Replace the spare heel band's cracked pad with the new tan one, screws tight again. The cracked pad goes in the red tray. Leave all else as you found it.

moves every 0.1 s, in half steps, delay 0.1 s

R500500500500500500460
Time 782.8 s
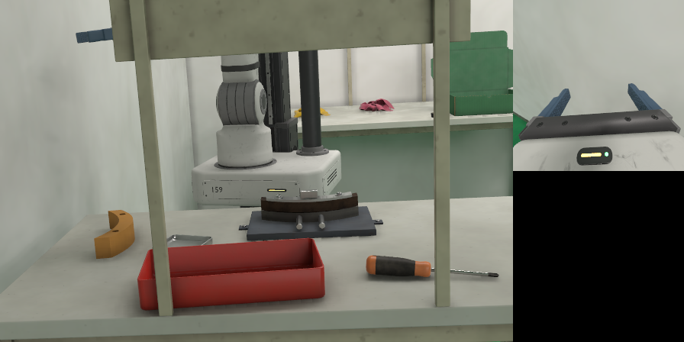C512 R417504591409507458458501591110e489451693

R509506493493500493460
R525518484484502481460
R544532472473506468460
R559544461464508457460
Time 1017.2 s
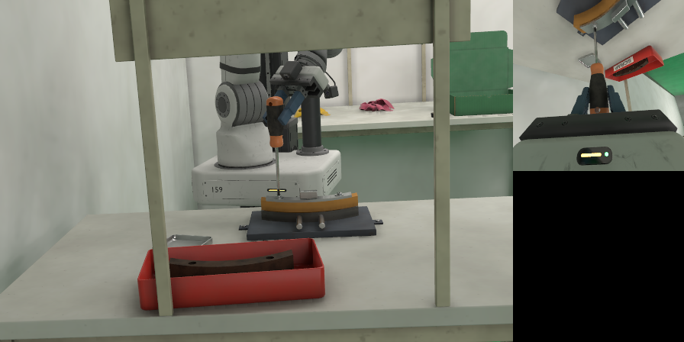C512 R509551592447567448571501429032e498452681

hold
hold
hold
R498510498502508498500
R498508500502518498500
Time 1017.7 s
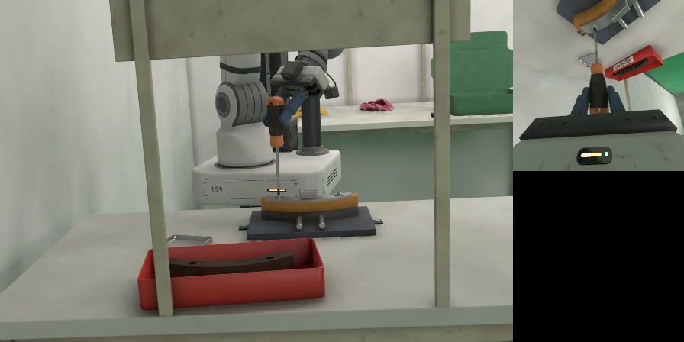C512 R509551593447567448570501429032e498452681

R498508500502530500500
R498508502500540500500
R498508502500548500500
R498508502500552498500
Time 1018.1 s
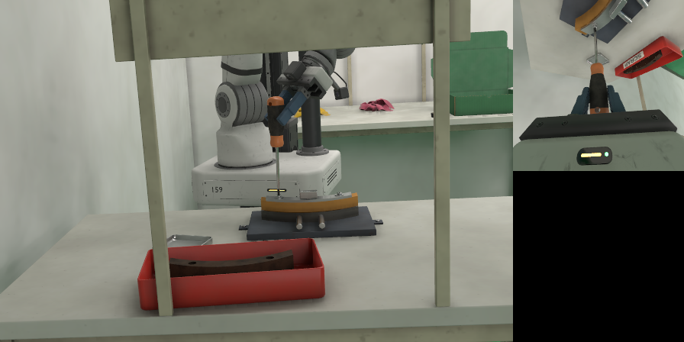C512 R509551593437567461553501415032e502454675

R496508502500554498500
R496508502500554498500
R498508502502554500500
R498508502502554500500
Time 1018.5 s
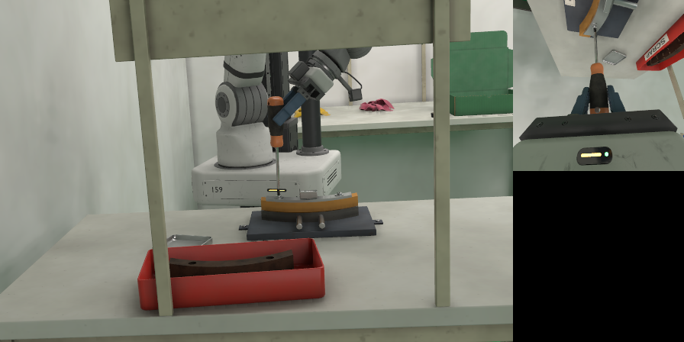C512 R509552593427567486519501402032e508457665

R498506504500554500500
R499504506500554498500
R500504504500554500500
R500504504502554500500
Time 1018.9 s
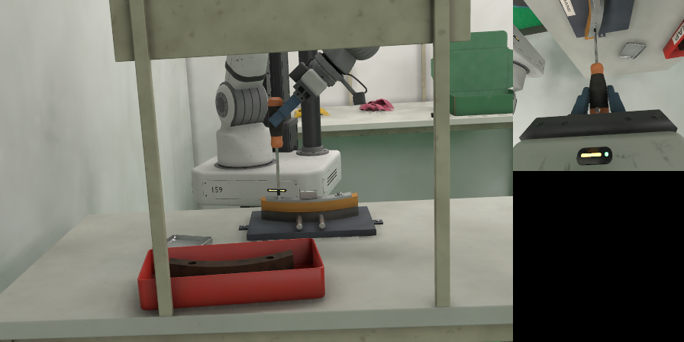C512 R508552593427567514482501402032e512462655

R502504504502554500500
R501504506500554500500
R503504506500554500500
R502504504502554498500
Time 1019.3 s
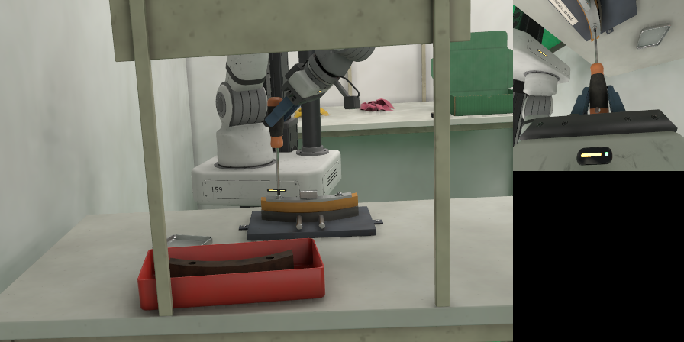C512 R509552594437567539448500415032e512466645

R502504504502554498500
R502504504502552498500
R502504504502546498500
R502502504502536498500
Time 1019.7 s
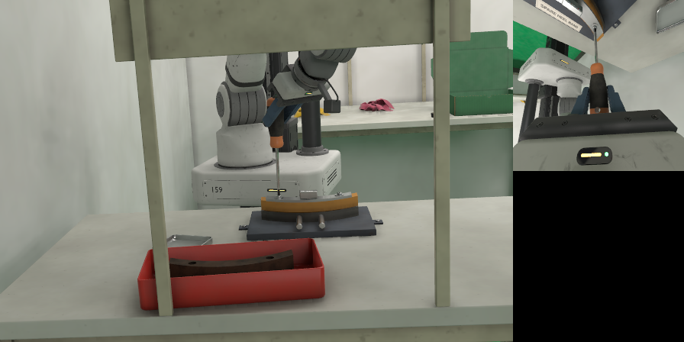C512 R509552594455567559421500439032e508470639

R502498504502522498500
R502490504
R502478504
R502472504
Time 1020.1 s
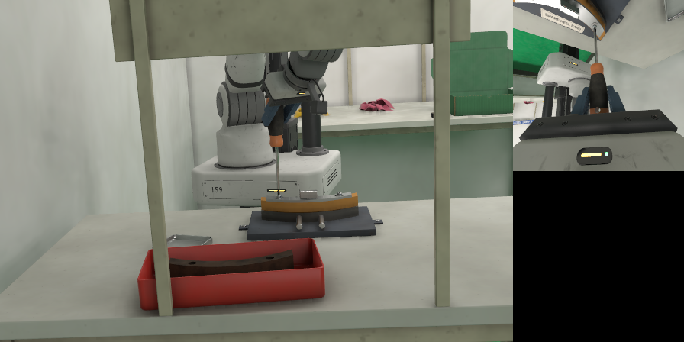C512 R509551594463567564414501450032e506470637

R500480500500500500500
hold
hold
hold
hold
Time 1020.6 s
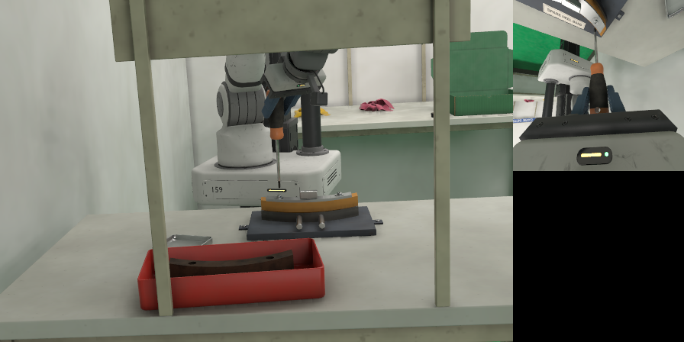C512 R509548594464567564414501450032e506469638

R498496500496488500500
R496492500492472499500
R496492500488456499500
R496496498486444499500
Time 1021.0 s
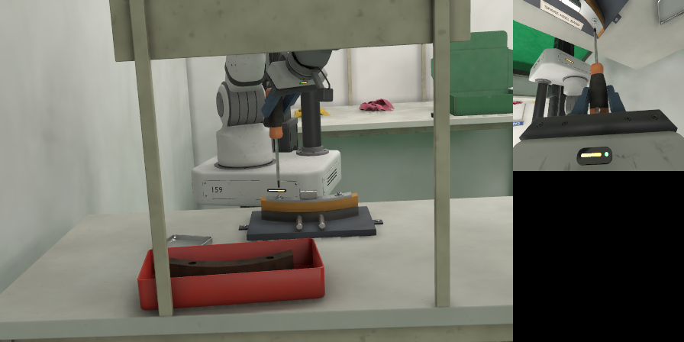C512 R509547594457570557420500440032e506468640

R496500496488436499500
R496500496490432499500
R496500496494432501500
R496500496496430502500
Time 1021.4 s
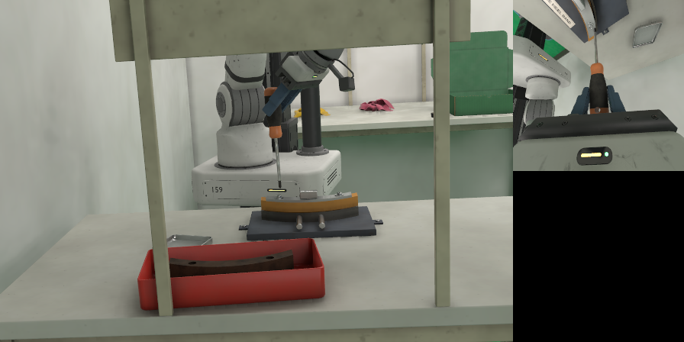C512 R508547594438573527454494411032e508462651

R498500496500430504500
R500498496503432506500
R502500496505432506500
R502500496505432508500
